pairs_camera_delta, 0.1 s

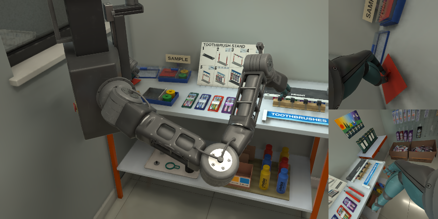R 391 -92 1161, -4 18 98, 97 25 0, 96, tips 15 -12 123, 21 106 124, 4 106 125, -13 107 122. L -222 -193 2011, -44 58 68, -51 47 -72, 0, tips 15 -35 124, 16 -57 126, 6 -44 64, -10 -43 56. Base. Camera 871, -6 -86 -51

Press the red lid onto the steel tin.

R: position x=+0 y=+0 z=+1 | L: position x=+9 y=-20 z=-26 rotation rx=+0.0 ry=-0.7 rz=+0.2 grip=-1 thumb thumb_x=+1 thumb_y=-6 thumb_z=-2 index index_x=+1 index_y=+8 index_z=-3 middle middle_x=+0 middle_y=-1 middle_z=-1 ring ring_x=+0 ring_y=+0 ring_z=+0 | base forward=+0 left=+0 turn_left=+0.0
